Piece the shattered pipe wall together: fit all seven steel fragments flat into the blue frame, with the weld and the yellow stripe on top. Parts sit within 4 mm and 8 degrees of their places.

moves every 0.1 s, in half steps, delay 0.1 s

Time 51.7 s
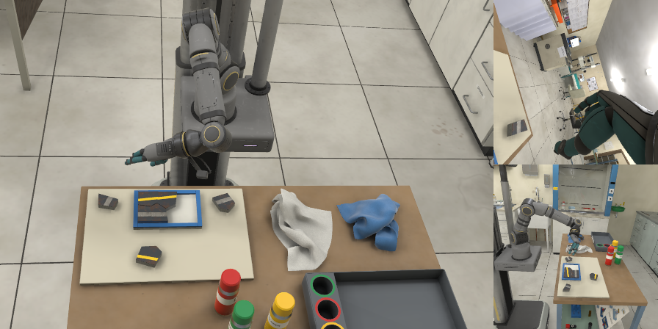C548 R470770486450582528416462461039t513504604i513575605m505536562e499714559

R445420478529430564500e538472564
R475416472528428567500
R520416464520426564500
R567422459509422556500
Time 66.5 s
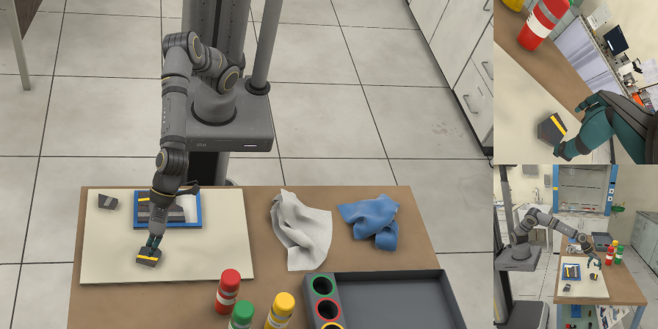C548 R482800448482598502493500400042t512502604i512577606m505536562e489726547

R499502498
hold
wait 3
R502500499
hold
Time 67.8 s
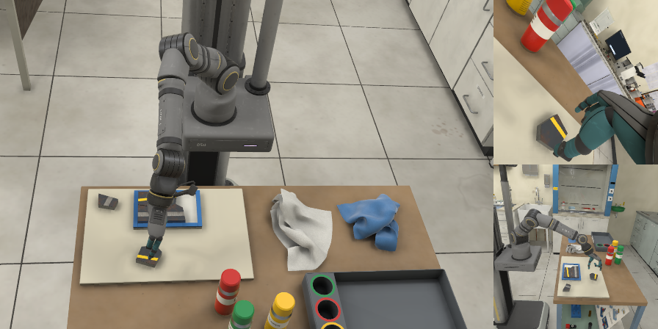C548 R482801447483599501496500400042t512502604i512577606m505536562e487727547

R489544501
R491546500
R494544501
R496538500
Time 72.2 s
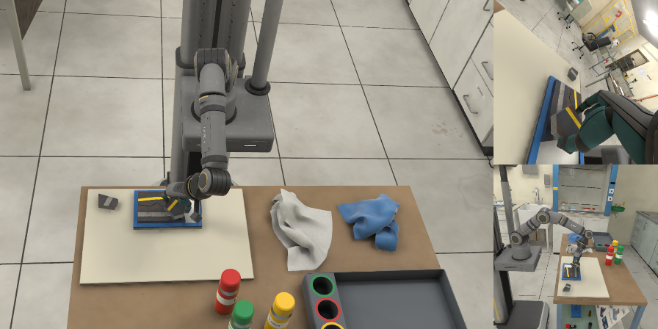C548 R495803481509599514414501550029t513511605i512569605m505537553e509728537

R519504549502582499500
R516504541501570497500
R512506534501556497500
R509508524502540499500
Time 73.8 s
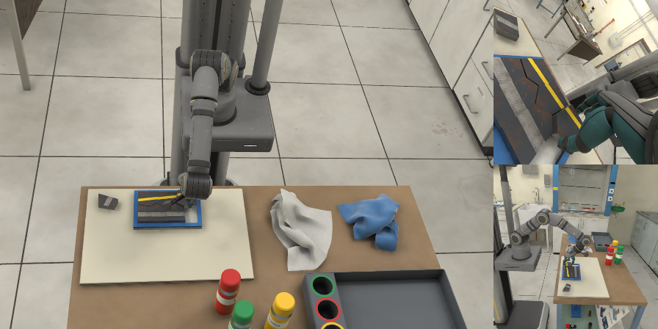C548 R500810493512599506468498595030t512511605i512569605m505538553e506729536

R498510501
R497506504
hold
hold
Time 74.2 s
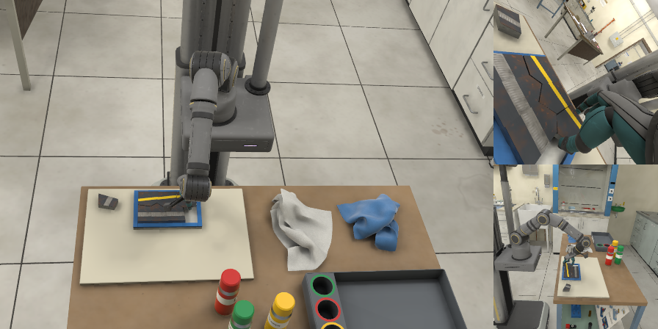C548 R500812493512599506468498595030t511511605i512569605m505538552e506730536

R498498501
hold
Rt502515498
R498500501t501511499i501489499
R501500502501500502500t500504500i500496500
R501500502500500504500t499500500i500501500
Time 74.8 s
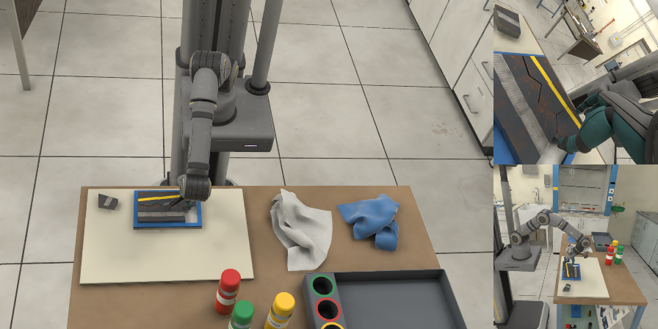C548 R500812493512599506468498595030t512511605i512569605m505538552e506730536

R500500500499500503500t500499500i500502500
R500496500t500498500i500502500
R496478500499496498500t500498500i500502500
R491460500500490500500t500496500i500504500
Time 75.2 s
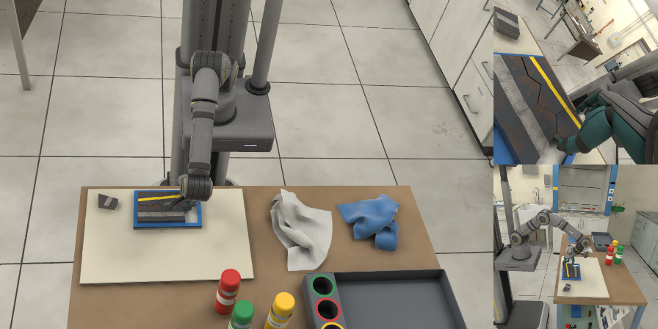C548 R500812494511599506468498595033t511509605i512571605m505538552e507730536

R470454499496464506500t500497500i500502500
R451460495493438512500m500499504e506464535
R433470495486416518500t501499500i501500500m500500505e505454551
R427478495482408518500m500500505
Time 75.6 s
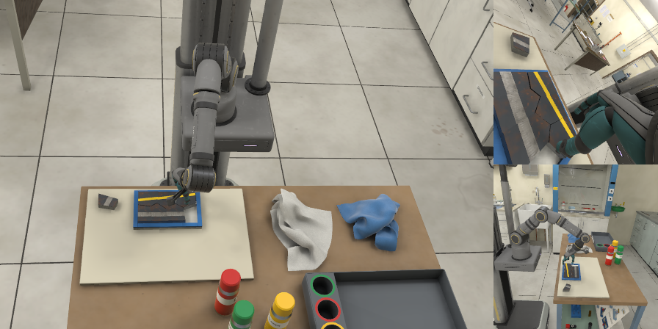C548 R496806493508600506455498589037t511506605i512573605m505538552e508725540

R425484496479406517500m500500505
R423488497477406513500m500499504
R421490498476406509500m500499504
R421492498474406506500
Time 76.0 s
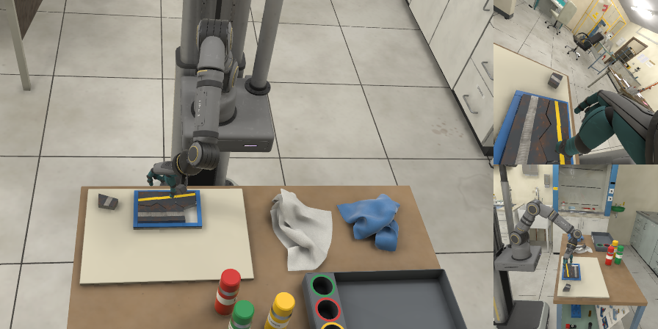C548 R481802492496600493410500543037t512505605i513573605m505537560e509715553

R421496498472406502500
R426498498474410497500
R445498500480432496500
R462498500487456495500
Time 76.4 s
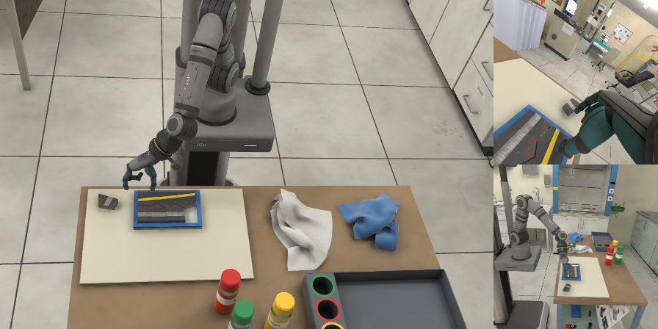C548 R466801491504597477401500485037t512505605i513573605m505537562e509709568

R475500499489470496500
R479500497492476497500
R479500499494476496500
R479500499494476496500
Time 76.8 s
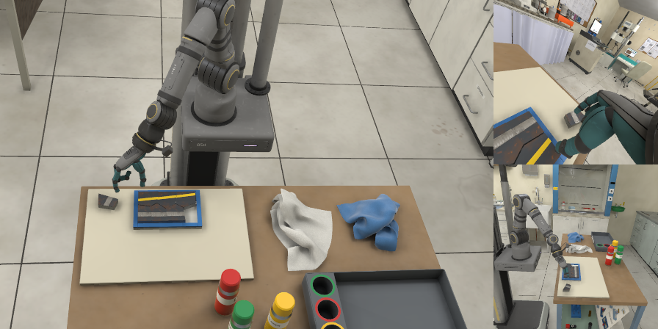C548 R461801491513595472408500461037t512505605i513573605m505537562e507709571

R477502498494476496500
R477502498494476496500
R475502499494474496500
R475500499493474495500
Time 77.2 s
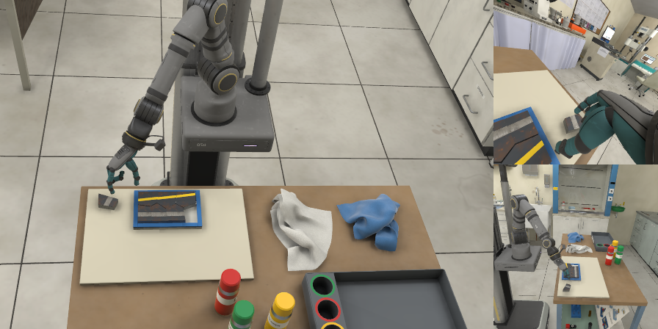C548 R457801491519594471415501447037t512505605i513573605m505537562e501710573

R474498497491472495500
R475498494493472495500e412536552
R473496495493472495500e417542549
R473500495492470493500e418552546
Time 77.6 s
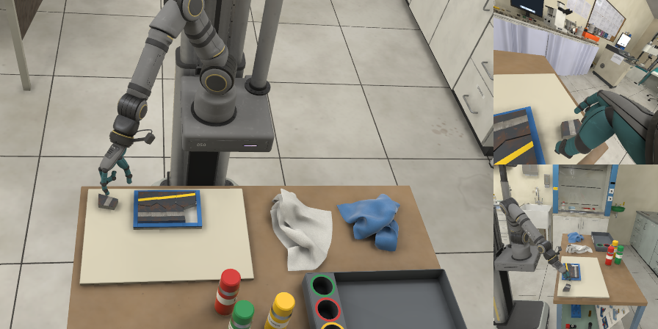C548 R453801490527592471426501433037t512505605i513573605m505537562e485714582

R462502494490456489500e392590557
R447504492489442486500e375634554
R440506496490438485500
R447510497491444486500
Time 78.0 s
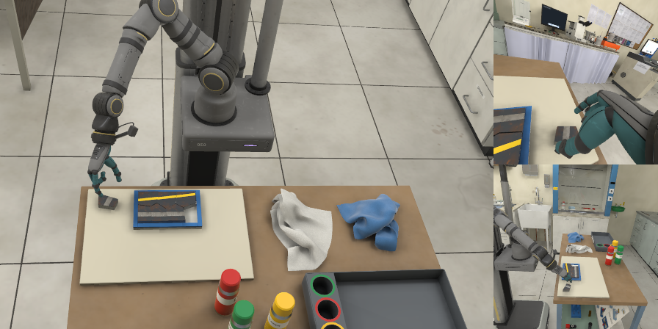C548 R447801489540588475446501416037t512505605i513573605m505537562e466730591

R464512495495456489500
R475512494496468491500
R488508497
R495504498499494498500
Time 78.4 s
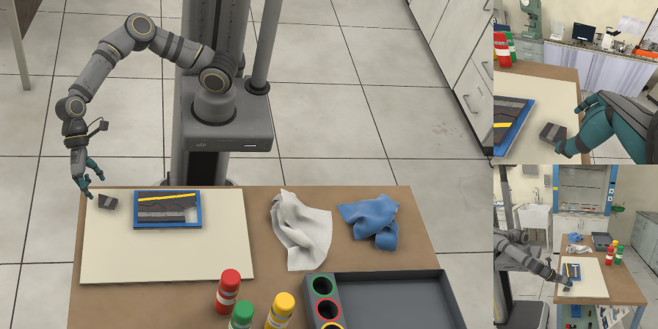C548 R439803489553583486474500403037t512505605i513573605m505537562e454749590

hold
hold
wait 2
R504500498
hold
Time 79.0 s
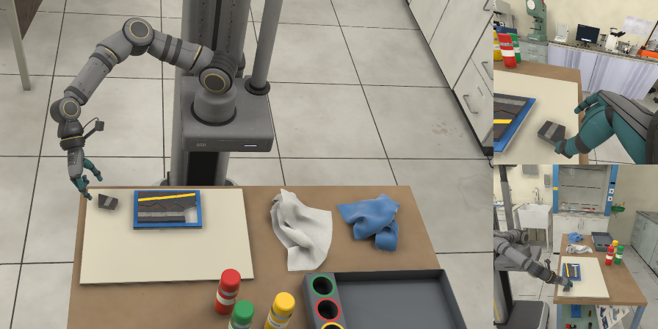C548 R438803489554583487477500403037t512505605i513573605m505537562e453751589

hold
hold
R515510495t501503500i500495500
R530520492502498499500
R536532492t501503500i500495500
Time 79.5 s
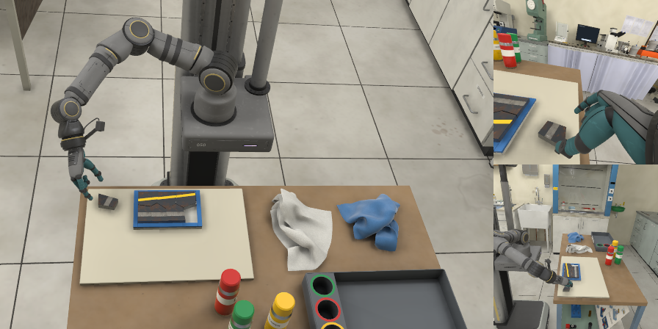C548 R439804489554583487477500403036t512506605i513573605m505537562e453751589

R533536491t500503500i500497500
R523538493t500503500
R513536496t500499500
R505528497t500504500i500494500m500500499
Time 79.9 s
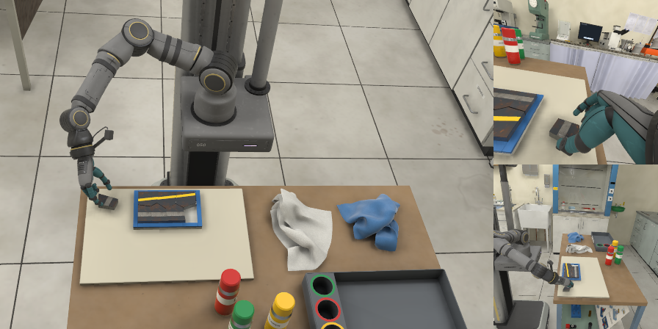C548 R445810488555583488478500403030t513509605i513567605m505537562e453752588

R504522498t500501500i499500500m500500501
Rt500504500i500497500m500499500
Rt500501500i500503500m500500501
hold
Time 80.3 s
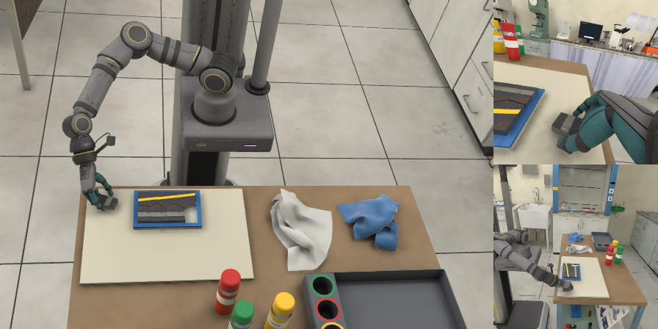C548 R445814487555583488478500403027t513511605i512565605m505537562e452754588

hold
Rt500505500i500495500
Ri500495500
Rt500505500i500495500
Rt500505500i500494500
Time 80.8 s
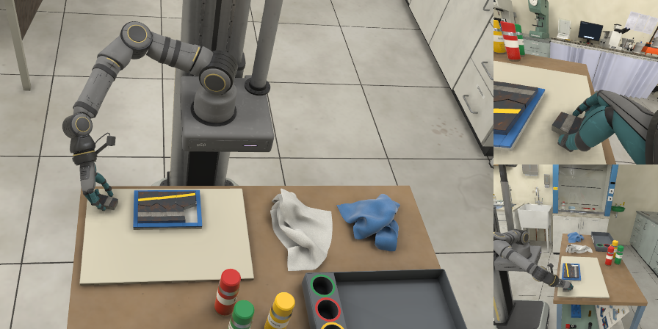C548 R446815487555583488478500403022t513515605i513563605m505537563e452754588

Rt500505500
Rt499505500i500499500
Rt500503499i501496499
Rt500508498i501490498m500500498
Rt501513496i502485496m500500497
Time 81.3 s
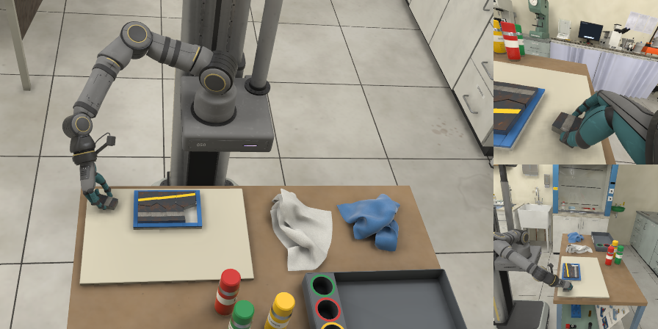C548 R446814487555583488478500402017t513519605i513561606m505537563e452754588

Ri502485496
R504490498500502500500t501514496i502485496m500500497
R508470498500506500500t501514497m500500497
R534454497500520500500
R571450495500542500500m500500497
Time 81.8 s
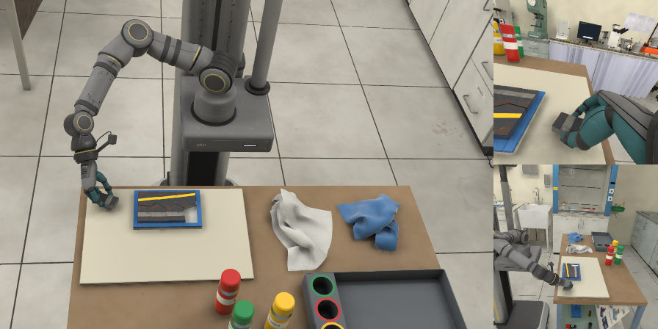C548 R446811487554583486475500403016t513519604i513559605m505537558e453752589

R604458494500558500500
R622472495500568500500
R622484495500570500500t502514497m500500498
R615494495500566500500
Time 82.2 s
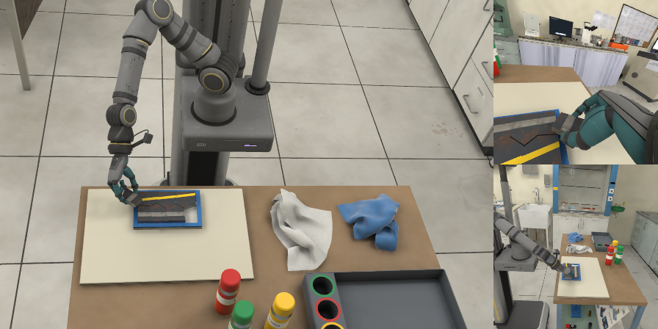C548 R462805485547583470446500416016t512519604i513559605m505537556e466729590

R607496495500562500500e680406418
R595494494500558500500m500501498e661444438
R587492491498554501500e620472460
R583494493498550501500
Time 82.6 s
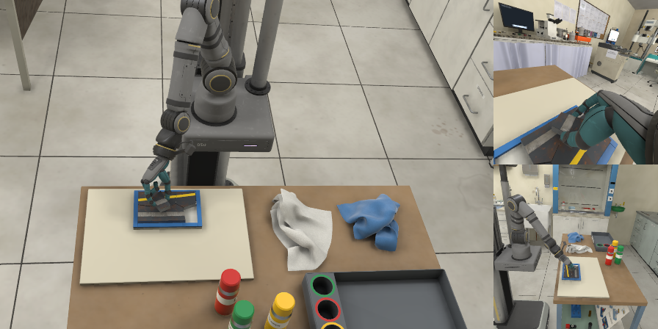C548 R483804484532583454417501444016t513519604i513559605m505537554e497710575

R582500496500548500500
R581506497502548499500
R570512497504540498500
R554514496504530498500
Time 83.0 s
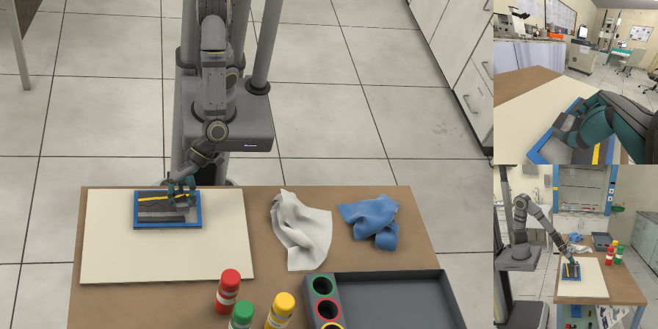C548 R499804483513582444403500477017t513519604i513559605m505538553e506709570

R532510498502518499500
hold
hold
hold
